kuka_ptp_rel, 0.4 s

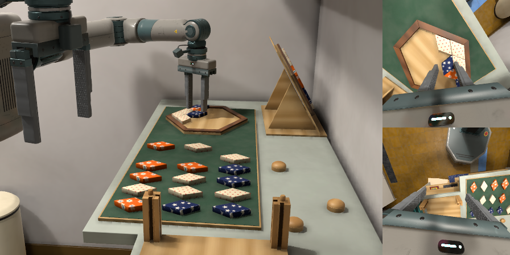R joints 120 46 -92 118 -62 98 -107, 474 -216 263, 0 0 -100, 0 100 0, 128. L joints 112 96 -108 110 -91 94 -93, 397 619 55, 0 0 -100, -96 29 0, 52. Torso joints 590. Base. Camera 940 -812 500, -35 88 -32, 93 37 0

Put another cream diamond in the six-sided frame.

L: PTP_REL {A1 -2.29, A2 -6.18, A3 0.63, A4 5.65, A5 1.75, A6 -2.33, A7 2.85}
